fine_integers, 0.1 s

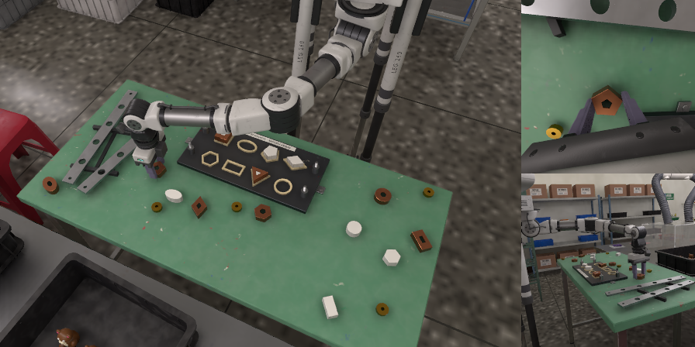R 602 -520 23, 0 0 -100, -100 7 0, 47. Base. Camera 1272 -88 1023, -57 -10 -81, -18 98 0
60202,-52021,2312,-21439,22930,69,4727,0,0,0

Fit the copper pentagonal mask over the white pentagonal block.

59670,-50186,6012,-21934,22458,70,3730,-12,9,0
